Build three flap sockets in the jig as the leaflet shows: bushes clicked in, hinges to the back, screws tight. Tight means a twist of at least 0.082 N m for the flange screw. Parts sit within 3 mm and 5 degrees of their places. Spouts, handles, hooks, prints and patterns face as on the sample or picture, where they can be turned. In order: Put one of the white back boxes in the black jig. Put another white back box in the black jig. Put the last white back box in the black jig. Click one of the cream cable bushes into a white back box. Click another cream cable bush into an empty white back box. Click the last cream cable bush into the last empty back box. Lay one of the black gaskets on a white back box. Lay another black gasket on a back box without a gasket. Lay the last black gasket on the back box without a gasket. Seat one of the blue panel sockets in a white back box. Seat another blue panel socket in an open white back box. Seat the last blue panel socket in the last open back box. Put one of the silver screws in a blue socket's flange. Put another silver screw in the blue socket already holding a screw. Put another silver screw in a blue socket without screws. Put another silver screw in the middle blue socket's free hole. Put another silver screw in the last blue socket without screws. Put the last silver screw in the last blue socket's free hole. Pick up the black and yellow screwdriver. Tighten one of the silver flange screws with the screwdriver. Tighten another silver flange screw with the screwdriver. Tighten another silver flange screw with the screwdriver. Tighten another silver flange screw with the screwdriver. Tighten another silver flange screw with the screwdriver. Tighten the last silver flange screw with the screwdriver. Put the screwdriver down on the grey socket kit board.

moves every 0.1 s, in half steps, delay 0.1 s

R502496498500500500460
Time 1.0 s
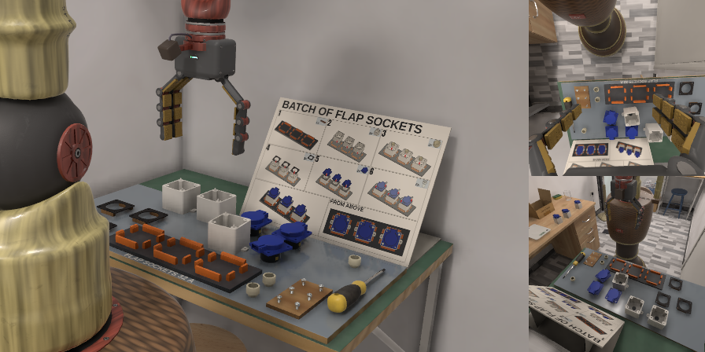C518 R477568503500600500417500556132e454437422

R500496500500500500460
R500496502500500500460
R506510517500498500500
R511534541500496500460
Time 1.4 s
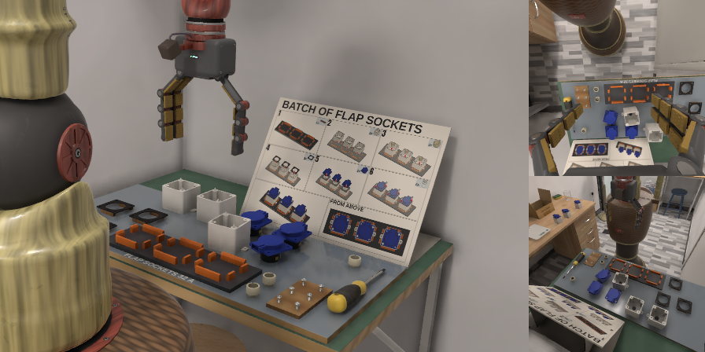C518 R477568504500600500417500556124e454437423

R517558562500494500461
R517572574502494500500
R518578578502494500500
R518578578502494500500
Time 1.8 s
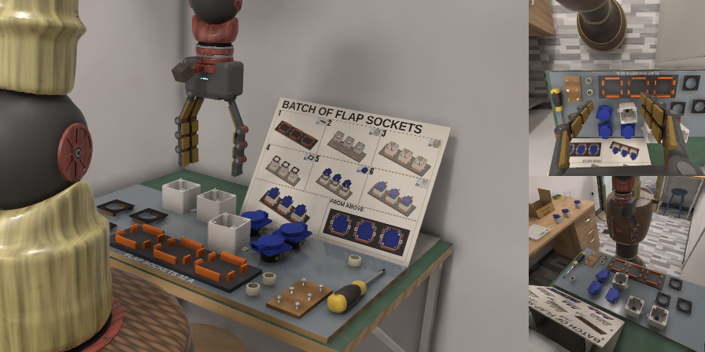C518 R481581518500600499415501553089e458444437

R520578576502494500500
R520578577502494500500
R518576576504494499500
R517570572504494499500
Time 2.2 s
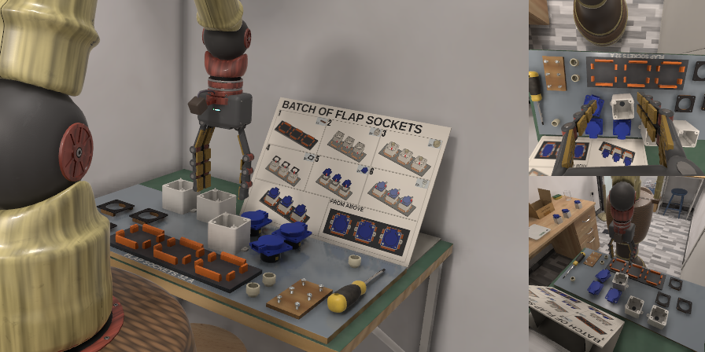C518 R484597534500600498413501549082e463457456

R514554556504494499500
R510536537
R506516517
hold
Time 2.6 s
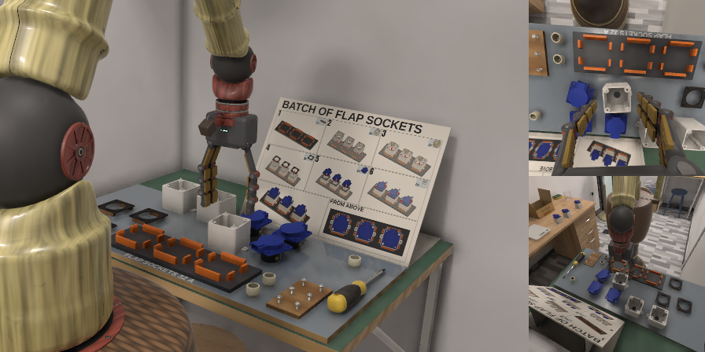C518 R487608545500600499411501547082e466469468

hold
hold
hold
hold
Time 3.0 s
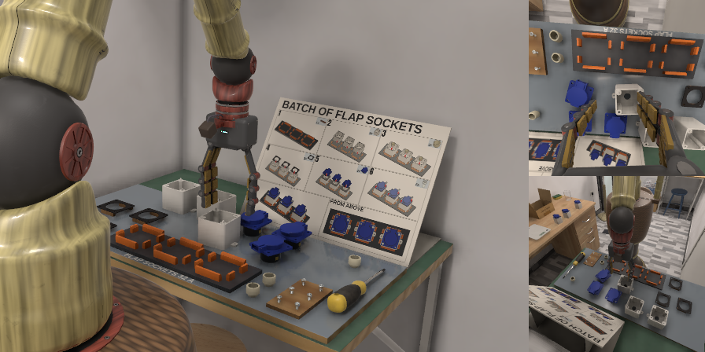C518 R487608545500600500411500546082e466469469

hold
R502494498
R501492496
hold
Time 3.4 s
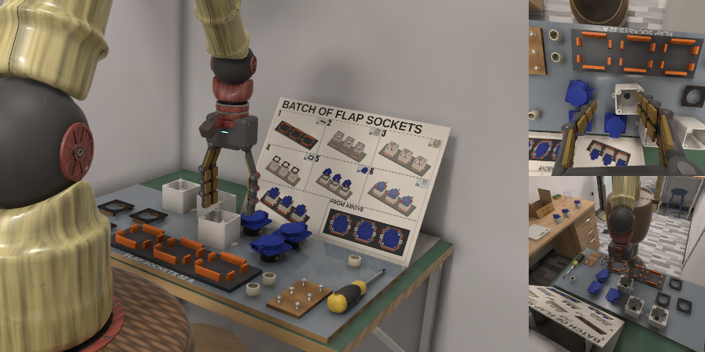C518 R487608545500600500411500546082e466469469

hold
hold
R498492500
R495488503
R484492512
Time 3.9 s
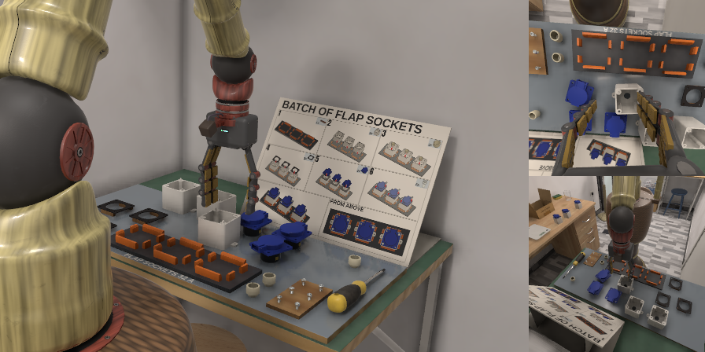C518 R487608545500600500411500547082e466469469

R473500520
R472506522
R479504517498502502500
R491500506
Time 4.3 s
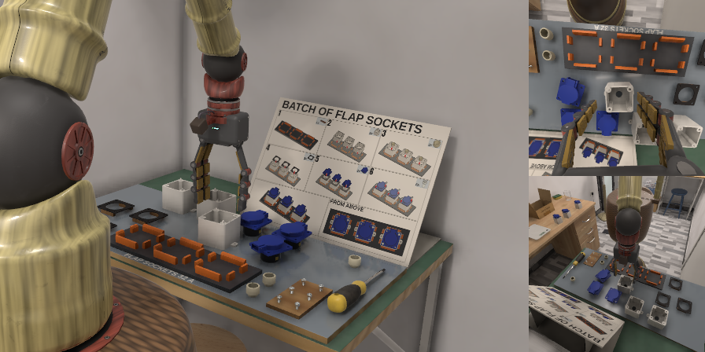C518 R482608550501600500412501547082e464471471

hold
R499496496502500500500
R499496496
hold
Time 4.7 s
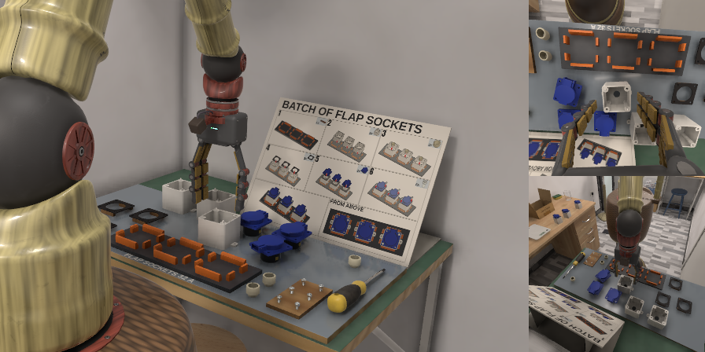C518 R481608550500600500412500547082e463471472

R502502498
R502514498
R502528498
R502540498
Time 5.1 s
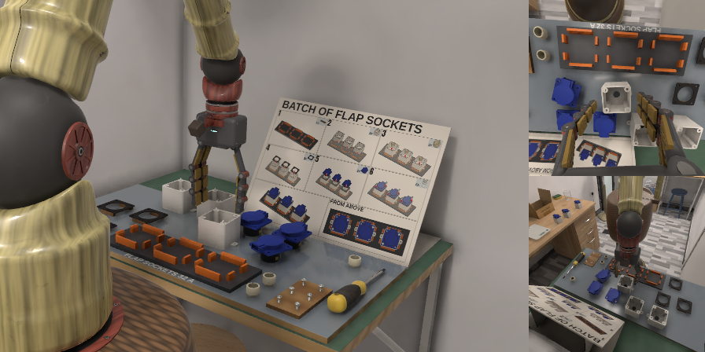C518 R481610551500600500412500547082e464472472

R502538498
R502528498
R502514498500498500478
R499506496
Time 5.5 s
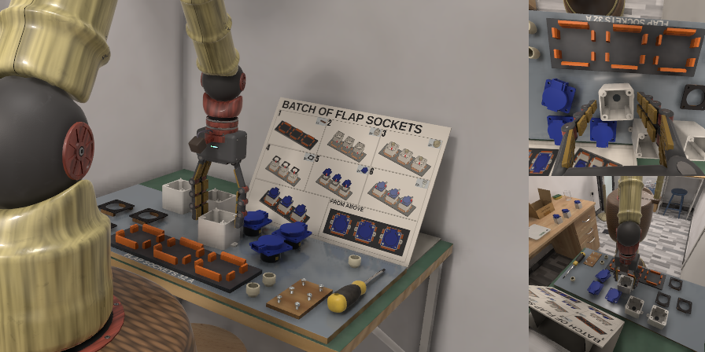C518 R482618551500600500412500547082e464477475

R499500496
hold
hold
hold
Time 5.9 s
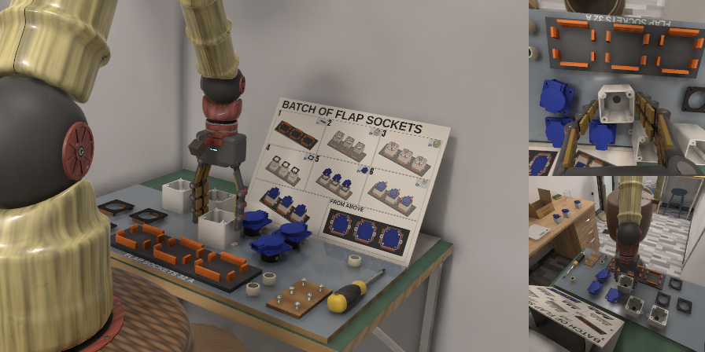C518 R481619550500600499411500546073e464478476

hold
hold
hold
R500482498502500500492
